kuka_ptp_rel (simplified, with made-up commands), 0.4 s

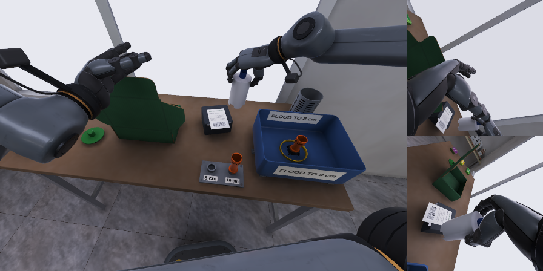R joints 114 89 -124 104 -36 26 108, 598 -203 253, 39 -4 -92, 40 91 13, 56, tips 17 12 124, 27 85 125, 6 85 124, -14 42 56. L joints 14 57 6 144 -142 52 -37, 493 90 406, 51 -85 14, -84 -47 26, 96, tips 17 13 122, 29 -106 123, 6 -107 125, -18 -107 121. Torso joints 582. Base. Camera 125 -10 570, 62 -8 -78, -13 -99 0

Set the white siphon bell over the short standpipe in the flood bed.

R: PTP_REL {A1 0.60, A2 18.89, A3 3.20, A4 6.19, A5 -5.71, A6 12.30, A7 -3.82}
R: GRIP(41.3)
L: PTP_REL {A1 0.07, A2 0.03, A3 0.03, A4 -0.05, A5 0.09, A6 0.02, A7 -0.01}
